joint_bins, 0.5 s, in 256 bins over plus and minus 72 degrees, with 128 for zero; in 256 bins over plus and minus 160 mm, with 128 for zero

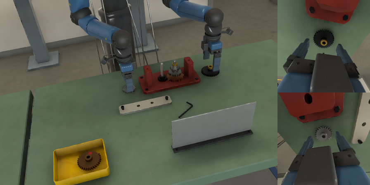R joints -9 -18 112 0 -95 -63, 322 -176 37, 0 0 -100, 96 -30 0, 78. L joints -2 0 99 0 -99 -105, 438 202 54, 0 0 -100, -95 30 0, 94. Torso joints 843. Base. Camera 1275 -585 807, -70 34 -63, 50 86 -10

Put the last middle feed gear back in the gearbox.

128 128 121 128 135 128 212 128 128 128 128 128 128 255 128 128 128 128
